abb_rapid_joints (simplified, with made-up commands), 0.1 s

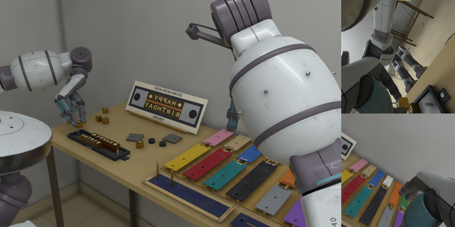R joints 163 62 -61 109 -88 110 -133, 651 -320 286, 0 0 -100, 100 0 0, 119, tips 21 -14 152, 30 130 154, 6 130 155. L joints 168 64 -110 92 157 -115 -143, 650 349 79, -2 -57 -82, 99 8 -8, 8, tips 22 -38 153, 24 -77 154, 9 -56 79. Torso joints 79. Base. Camera 24 -617 562, 71 59 -38, 64 -77 1
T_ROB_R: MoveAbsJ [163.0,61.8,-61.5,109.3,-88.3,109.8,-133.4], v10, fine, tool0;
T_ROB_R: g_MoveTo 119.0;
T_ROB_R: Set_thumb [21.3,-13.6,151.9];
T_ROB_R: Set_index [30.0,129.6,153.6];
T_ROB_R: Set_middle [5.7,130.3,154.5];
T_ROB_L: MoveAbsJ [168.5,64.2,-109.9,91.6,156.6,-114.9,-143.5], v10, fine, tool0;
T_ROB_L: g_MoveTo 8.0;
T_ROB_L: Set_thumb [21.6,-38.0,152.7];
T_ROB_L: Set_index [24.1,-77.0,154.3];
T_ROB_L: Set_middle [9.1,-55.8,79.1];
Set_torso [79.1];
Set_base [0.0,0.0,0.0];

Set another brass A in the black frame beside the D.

T_ROB_L: MoveAbsJ [165.6,65.0,-107.7,92.6,154.8,-114.4,-143.4], v150, fine, tool0;
T_ROB_L: g_MoveTo 0.0;
T_ROB_L: Set_thumb [22.5,-48.1,150.1];
T_ROB_L: Set_index [25.5,-67.4,151.4];
T_ROB_L: Set_middle [9.1,-55.9,79.2];
Set_base [-0.1,0.0,0.0];
